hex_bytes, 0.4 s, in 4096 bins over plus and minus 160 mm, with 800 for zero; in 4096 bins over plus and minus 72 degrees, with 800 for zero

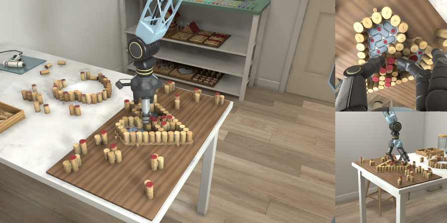R -71 642 972, 0 100 2, -12 -2 99, 28, tips 0 -27 176, 30 103 172, 0 25 178, -30 104 172. Camera 722, 1 54 84, 100 -2 0

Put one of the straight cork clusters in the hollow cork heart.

7EE8876D08008007C8CF280080080080089378A800800800800890789
